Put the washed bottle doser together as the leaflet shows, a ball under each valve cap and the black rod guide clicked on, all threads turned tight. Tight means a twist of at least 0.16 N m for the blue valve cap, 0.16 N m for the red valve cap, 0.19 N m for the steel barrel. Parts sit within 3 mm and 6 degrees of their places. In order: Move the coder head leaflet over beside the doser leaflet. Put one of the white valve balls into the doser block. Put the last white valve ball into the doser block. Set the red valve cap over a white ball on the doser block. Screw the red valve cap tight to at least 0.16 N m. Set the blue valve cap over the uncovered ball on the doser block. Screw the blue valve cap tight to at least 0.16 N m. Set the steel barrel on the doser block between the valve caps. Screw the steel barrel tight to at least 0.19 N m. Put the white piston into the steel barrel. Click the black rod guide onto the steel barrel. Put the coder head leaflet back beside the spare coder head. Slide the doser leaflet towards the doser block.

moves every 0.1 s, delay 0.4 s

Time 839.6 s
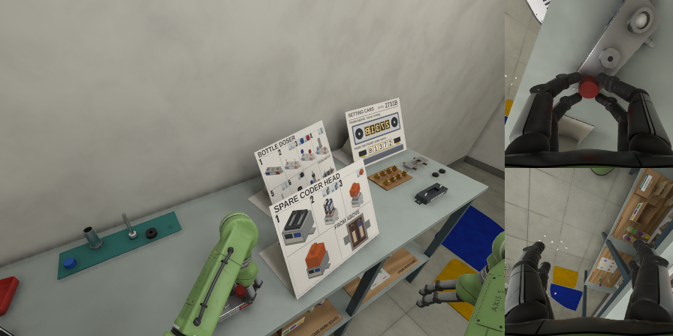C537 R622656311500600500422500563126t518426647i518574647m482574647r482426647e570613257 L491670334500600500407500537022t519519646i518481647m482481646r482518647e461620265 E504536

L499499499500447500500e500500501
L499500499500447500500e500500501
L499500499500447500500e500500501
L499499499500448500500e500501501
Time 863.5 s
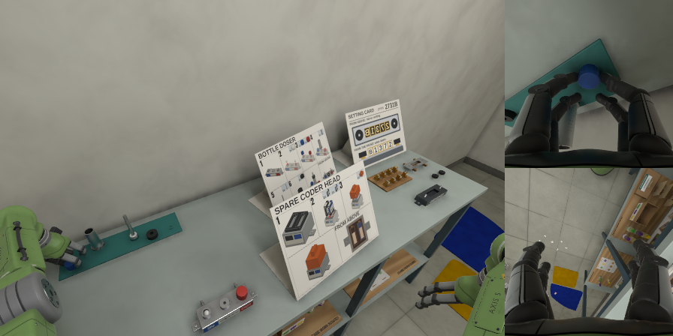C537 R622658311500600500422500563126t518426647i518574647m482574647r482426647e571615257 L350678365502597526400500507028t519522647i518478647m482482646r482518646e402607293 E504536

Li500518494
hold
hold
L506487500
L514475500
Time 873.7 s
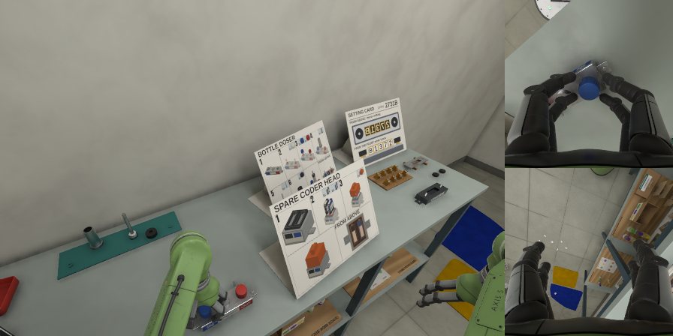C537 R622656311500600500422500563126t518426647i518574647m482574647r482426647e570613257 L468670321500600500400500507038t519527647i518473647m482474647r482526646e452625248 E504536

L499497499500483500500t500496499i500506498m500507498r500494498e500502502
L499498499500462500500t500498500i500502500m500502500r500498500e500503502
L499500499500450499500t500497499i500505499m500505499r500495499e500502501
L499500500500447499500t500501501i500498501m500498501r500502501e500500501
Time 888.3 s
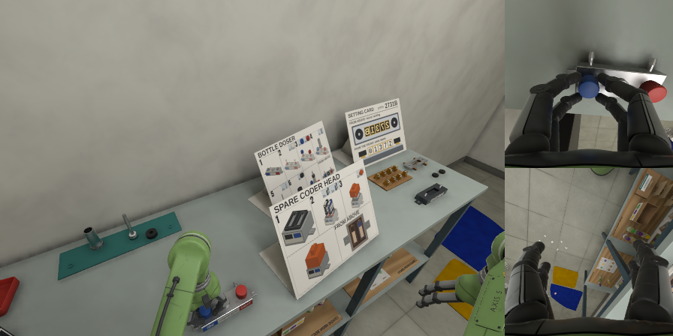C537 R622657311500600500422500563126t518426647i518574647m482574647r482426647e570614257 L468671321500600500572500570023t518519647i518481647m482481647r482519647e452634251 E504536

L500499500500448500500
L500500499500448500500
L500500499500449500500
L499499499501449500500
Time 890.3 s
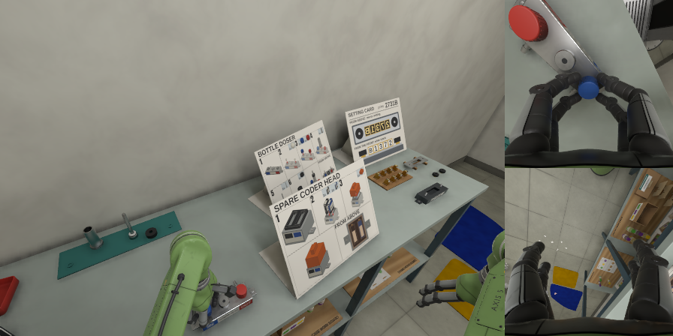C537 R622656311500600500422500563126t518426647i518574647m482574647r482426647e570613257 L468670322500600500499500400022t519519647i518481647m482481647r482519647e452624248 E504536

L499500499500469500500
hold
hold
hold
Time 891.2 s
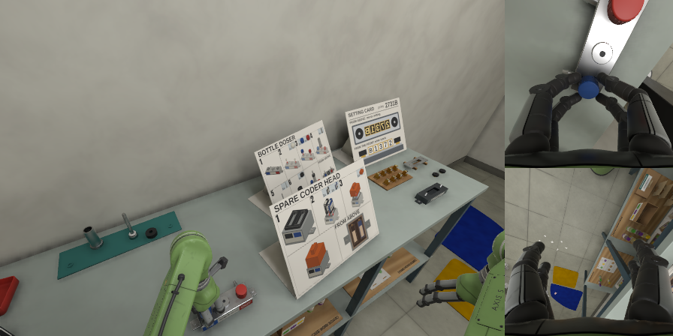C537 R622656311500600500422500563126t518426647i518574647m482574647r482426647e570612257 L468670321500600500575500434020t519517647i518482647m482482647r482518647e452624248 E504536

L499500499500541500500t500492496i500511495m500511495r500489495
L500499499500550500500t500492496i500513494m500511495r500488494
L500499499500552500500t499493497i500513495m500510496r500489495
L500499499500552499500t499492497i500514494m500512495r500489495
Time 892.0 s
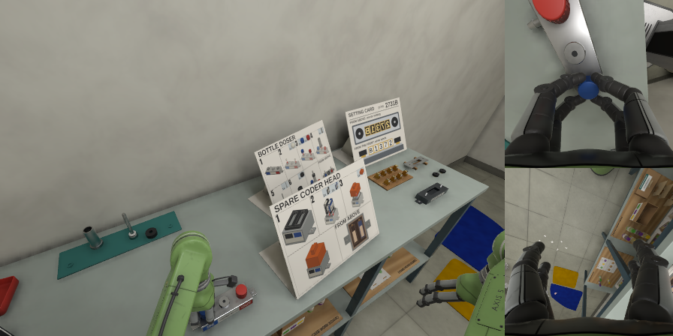C537 R622656311500600500422500563126t518426647i518574647m482574647r482426647e571612257 L468670321500600500503500400006t519510645i518488645m482489645r482510645e452627248 E504536

L500498499500552500500e500498500
L500498499500552500500e500499500
L500499499500552500500
L500498498500552500500e500501500
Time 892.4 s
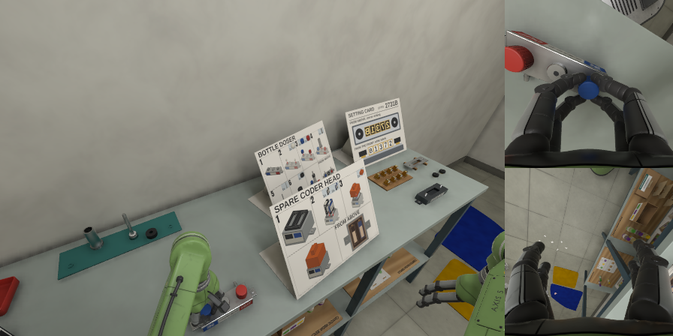C537 R622657311500600500422500563126t518426647i518574647m482574647r482426647e571613257 L468671321500600500431500428005t519509645i518489645m482490645r482510645e452629249 E504536

L500498498500552500500e500498500
Re501504501 L500499499500551500500e500498500
L500498498500551500500
L499498498500552500500e500500500
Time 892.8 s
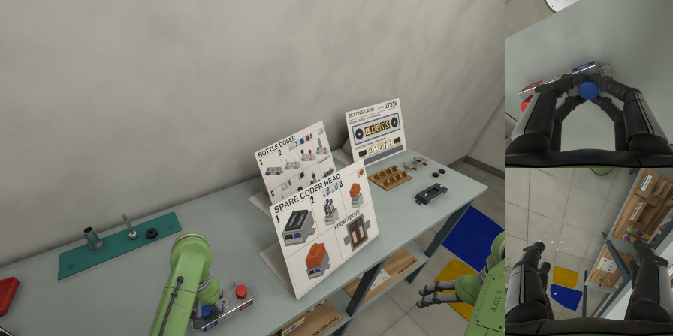C537 R622657311500600500422500563126t518426647i518574647m482574647r482426647e570613257 L468671321500600500400500507005t519510645i518489645m482490645r482510645e452630249 E504536

L499499499500553500500e500498499
L499499499500552500500
Re500501501 L499498498500552500500e500500501
Re500502501 L499498499500552500500e500497499
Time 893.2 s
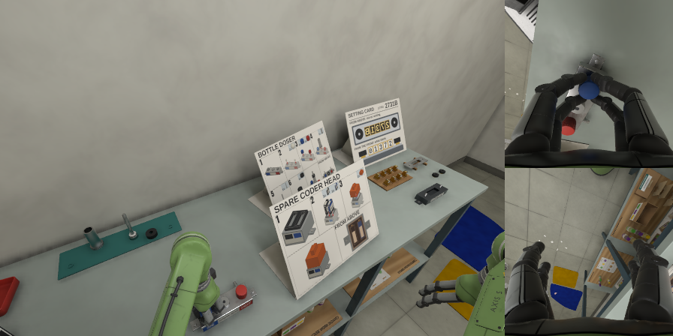C537 R622657311500600500422500563126t518426647i518574647m482574647r482426647e571614257 L468672321500600500435500576005t519510645i518489645m482490645r482510645e452630249 E504536

L499499499500551500500
L499498499500552500500
L499498499500552500500
L499498499500552500500
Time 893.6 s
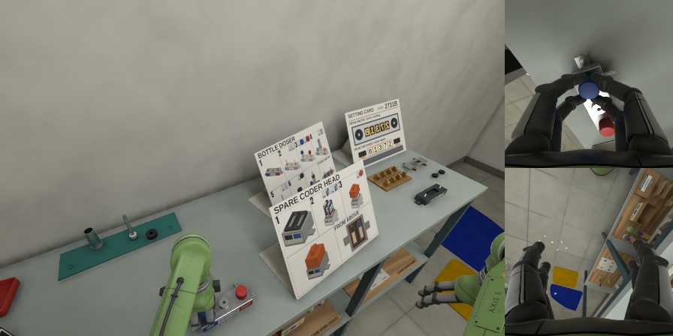C537 R622658311500600500422500563126t518426647i518574647m482574647r482426647e570615257 L468672321500600500498500600005t519510645i518489645m482490645r482510645e452631249 E504536

L499498499500548500500
L499498499500530499500
hold
L499498499501501500500t499493497i501509496m501508497r501490496
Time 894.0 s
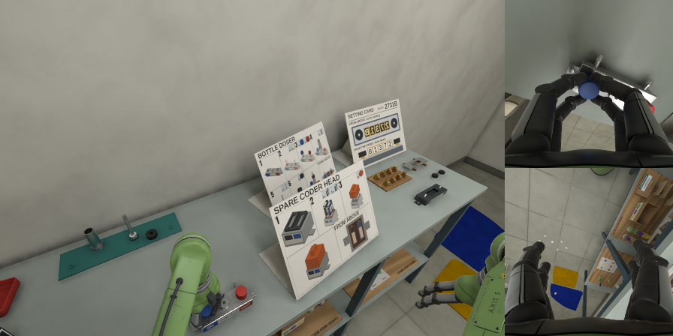C537 R622658311500600500422500563126t518426647i518574647m482574647r482426647e571615257 L468672321500600500569500572005t519510645i518489645m482490645r482510645e452633250 E504536

Lt499495498i501507497m501506498r501493497
L499498499500500500500i501507497r501492497
Li501508497m501506497r501492497
Li501508497m501507497r501492497
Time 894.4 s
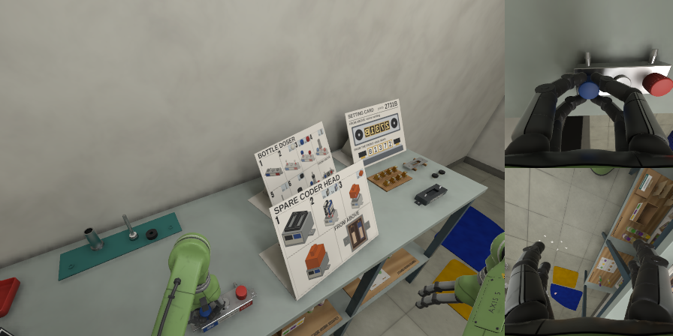C537 R622658311500600500422500563126t518426647i518574647m482574647r482426647e571615257 L468672321500600500590500543005t519510645i518489645m482490645r482510645e452635250 E504536

hold
hold
L499498499
L499497499
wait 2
Lt499497499i500504499m500503499r500496499
Lt501500500i500501500m500501500r500499500
L499498499500499500500t500501500i500499500m500499500r500501500
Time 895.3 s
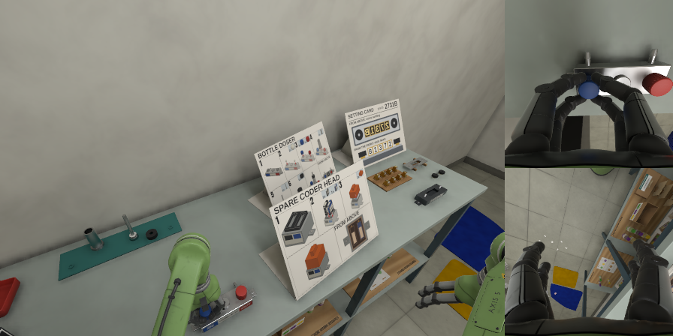C537 R622658311500600500422500563126t518426647i518574647m482574647r482426647e571615257 L468672321500600500590500543006t519511646i518488646m482489646r482511646e452635250 E504536

L499498499500495500500t500502499i500499499m500498499r500501499
L499498499500477500500t499502499i500498499m500498499r500502499
L499499499500458500500t500502500i500497500m500498500r500503500
L499500499500448500500t499505500i500494500m500495500r500506500
L499500499500447500500t499505501i500495501m500494501r500506501
L499500499500447500500i500498501m500496501
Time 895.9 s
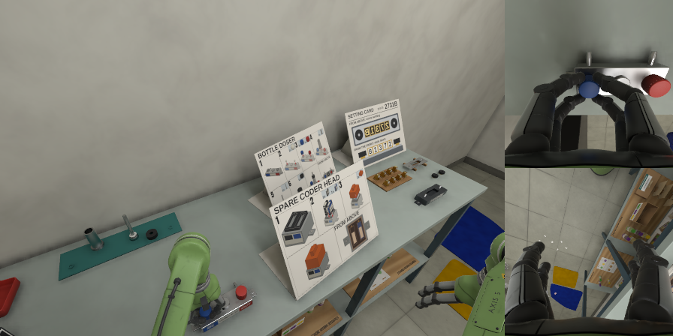C537 R622658311500600500422500563126t518426647i518574647m482574647r482426647e571615257 L468672321500600500583500556011t519513646i518486646m482487646r482513646e452634250 E504536

L500500499500447500500r500502500
L500500499500447500500
L499499499500447500500
L499499499500447500500e500497499
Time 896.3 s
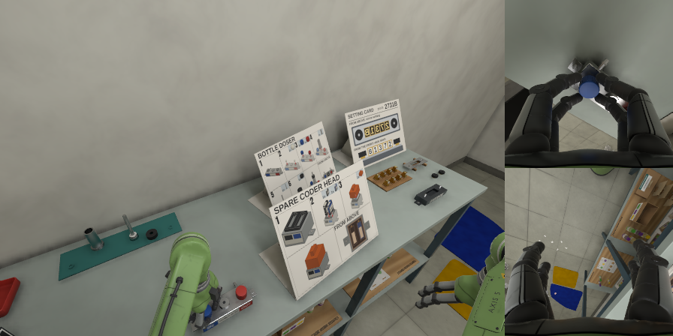C537 R622658311500600500422500563126t518426647i518574647m482574647r482426647e571615257 L468672322500600500528500596021t518518646i518481646m482482646r482518647e452631249 E504536

L499500499500447500500r500499500
L499499499500447500500i500499500e500499500
L499499499500447500500e500501500
L500500499500446500500e500501500
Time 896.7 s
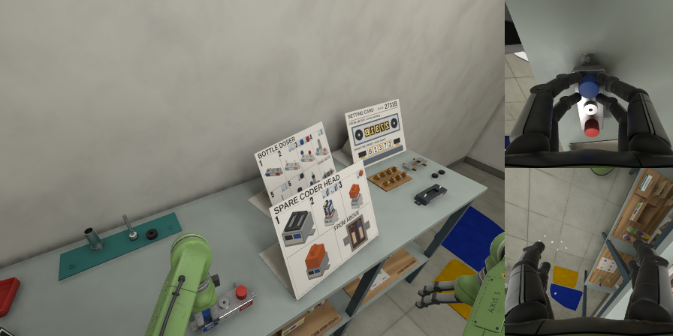C537 R622658311500600500422500563126t518426647i518574647m482574647r482426647e571615257 L468672321500600500450500587021t518519647i518482647m482481647r482519646e452626248 E504536

L500499499500446500500e500500500
L499500499500447500500e500500500
L499500499500447500500e500500500
L499499499500447500500e500500500
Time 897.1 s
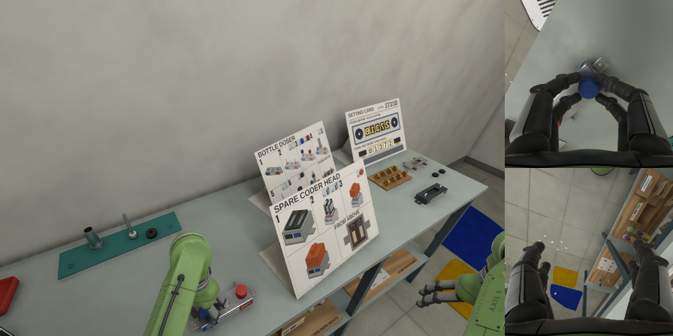C537 R622657311500600500422500563126t518426647i518574647m482574647r482426647e571614258 L468671321500600500401500514022t518519647i518481647m482481647r482519646e452624248 E504536

L500499500500447500500e500501501
L500500500500446500500e500500500
L499500499500446500500e500500499
L499499499501447500500e500501499
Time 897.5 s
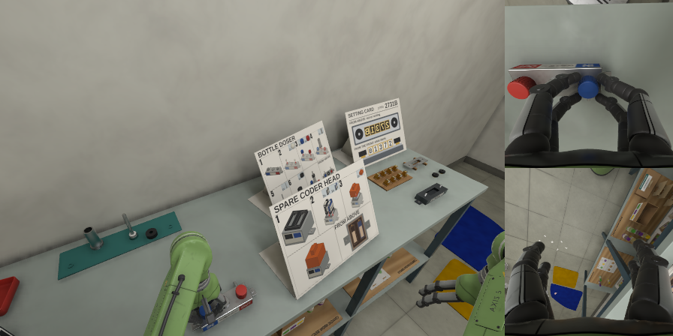C537 R622657311500600500422500563126t518426647i518574647m482574647r482426647e571614258 L468671321500600500416500446022t518519647i518481647m482481647r482518646e452624248 E504536

L499499499501447500500e500500499
L499500499500447499500e500499500
L499500499500447499500e500501501
L500500499500447500500e500502501
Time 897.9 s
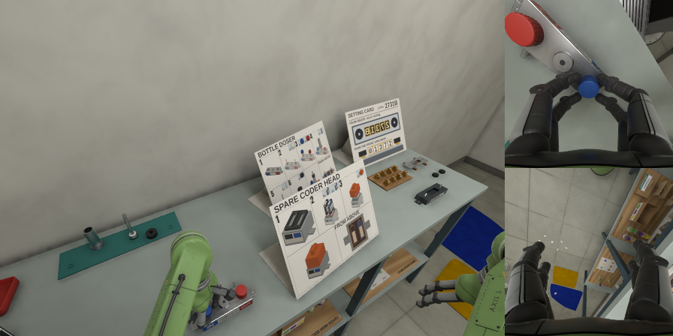C537 R622657311500600500422500563126t518426647i518574647m482574647r482426647e571614258 L468670322500600500490500400022t518519647i518481647m482481647r482518646e452624248 E504536

L500499499500446500500e500499500
L499499499500446500500e500499500
L499500499500450500500
L499500499500469500500
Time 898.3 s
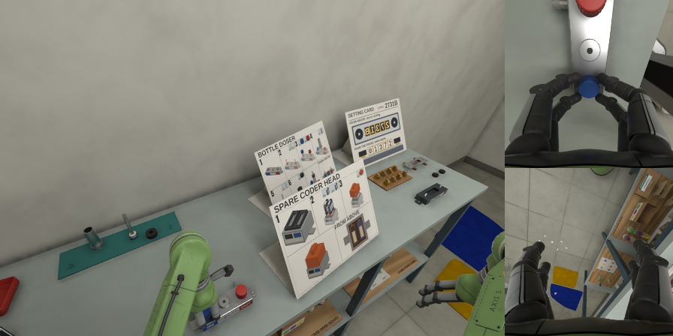C537 R622656311500600500422500563126t518426647i518574647m482574647r482426647e571614258 L468671322500600500557500418022t518519647i518481647m482481647r482518646e452624248 E504536

Le500501500
Re500497500
hold
hold
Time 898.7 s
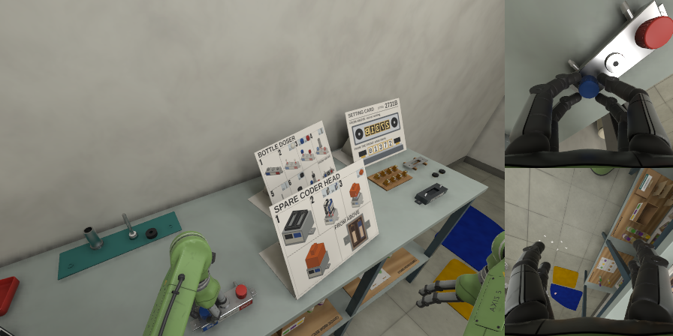C537 R622657311500600500422500563126t518426647i518574647m482574647r482426647e571614258 L468671321500600500598500478022t518519647i518481647m482481647r482518646e452624248 E504536

hold
hold
hold
L500500499
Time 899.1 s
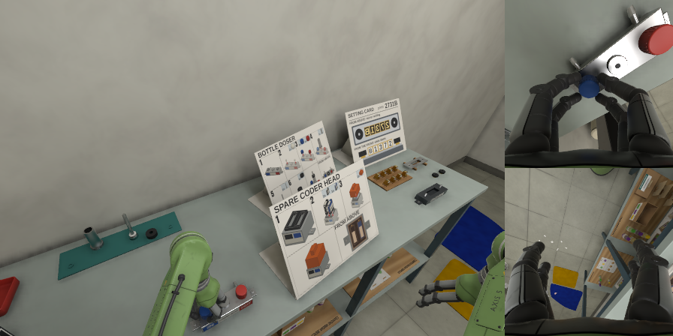C537 R622657311500600500422500563126t518426647i518574647m482574647r482426647e571614257 L468671321500600500598500482022t518519647i518481647m482481647r482518646e452623248 E504536

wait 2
Lt500497500i500503500m500503500r500498500
Lt500495500i500506500m500505500r500496500
Lt500495500m500505500r500496500
L499500499500504500500t500495500i500506500m500505500r500496500
L499500499500524500500t500495500i500501500m500505500r500496501
L499500499500544500500t500500499r500496500
